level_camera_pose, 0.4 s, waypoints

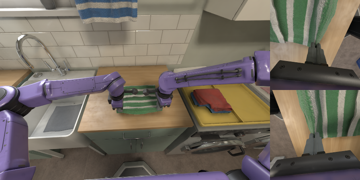R 139 483 300, 0 100 0, -14 0 99, 4. L -84 484 288, 0 100 0, 5 0 -100, 4. Base. Head -3 48. Camera 570, 0 74 67, 100 0 0
R535621325500600500486500599004 L479621322500600500505500400004 B500500500 E500500

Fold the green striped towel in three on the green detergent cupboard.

R534611336500600497486503599000 L479611333500600497505497400000
